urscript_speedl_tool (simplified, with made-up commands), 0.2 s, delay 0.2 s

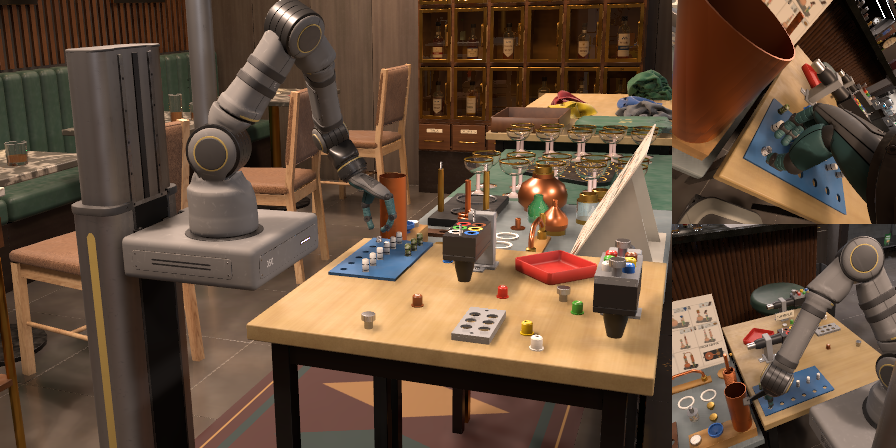R 78 453 1707, 0 100 0, 84 0 -54, 22, tips 13 22 104, 20 57 106, 5 56 105. Base. Camera 488, -1 25 97, 100 3 0

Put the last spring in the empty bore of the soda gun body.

speedl(in_tool([0.003, -0.003, 0.047, 0.00, 0.00, 0.00]), a=5)
rq_move(187)
set_thumb([0.000, 0.000, 0.000])
set_index([0.000, 0.000, 0.000])
set_middle([0.000, 0.000, 0.000])
set_base([0.000, 0.000, 0.00])
